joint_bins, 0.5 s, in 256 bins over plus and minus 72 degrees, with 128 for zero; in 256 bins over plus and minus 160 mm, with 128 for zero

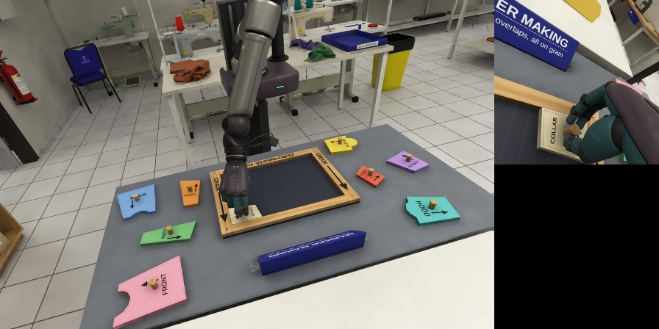R joints -2 57 -27 106 -28 -25 44, 564 -166 881, 5 -5 -100, 95 -31 6, 14, tips 15 31 125, 24 60 125, 6 61 125, -10 42 58, -22 41 53. Torso joints 783. Base. Camera 1116 -211 1431, -80 11 -59, 22 97 -12

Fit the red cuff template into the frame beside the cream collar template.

135 114 136 143 105 100 123 62 128 126 128 128 130 128 128 130 128 128 126 132 128 127 131 128 128 128 128
